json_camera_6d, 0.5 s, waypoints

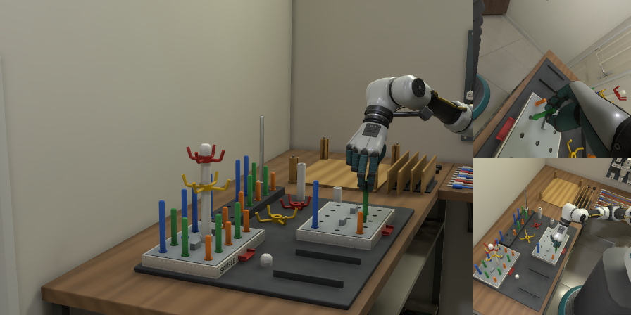R 294 61 1565, -11 97 22, -41 15 -90, 3, tips 15 37 124, 24 53 125, 6 56 125, -10 43 56, -22 42 51. Base. Camera 541, 0 -98 -22
{"arm": {"position": [0.294, 0.061, 1.565], "rotation": [0.903, 0.193, -0.385, -0.415, 0.152, -0.897], "gripper": 0.003, "thumb": [0.015, 0.037, 0.124], "index": [0.024, 0.053, 0.125], "middle": [0.006, 0.056, 0.125], "ring": [-0.010, 0.043, 0.056], "little": [-0.022, 0.042, 0.051]}, "base": [0.000, 0.000, 0.000]}

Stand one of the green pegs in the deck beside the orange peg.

{"arm": {"position": [0.295, 0.072, 1.565], "rotation": [0.903, 0.193, -0.385, -0.415, 0.152, -0.897], "gripper": 0.000, "thumb": [0.016, 0.048, 0.120], "index": [0.022, 0.049, 0.123], "middle": [0.006, 0.050, 0.123], "ring": [-0.011, 0.043, 0.055], "little": [-0.022, 0.042, 0.051]}, "base": [0.000, 0.000, 0.000]}
